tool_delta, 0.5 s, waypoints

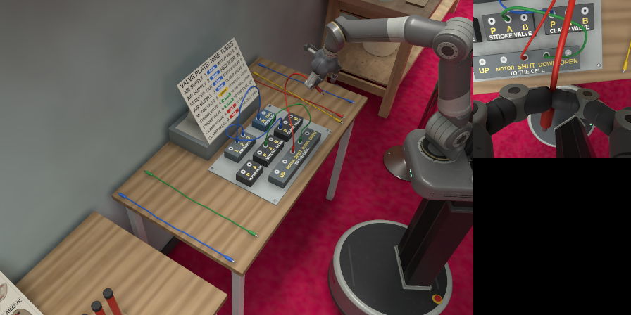R 315 1127 1417, -17 97 15, 67 0 74, 0, tips 0 -11 158, 30 94 176, 0 7 160, -30 95 176. Base. Camera 2344, 0 74 67, 100 0 0

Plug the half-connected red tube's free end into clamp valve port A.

R557549515517522449500t500516489i500499500m500473480r500500500 B500500500
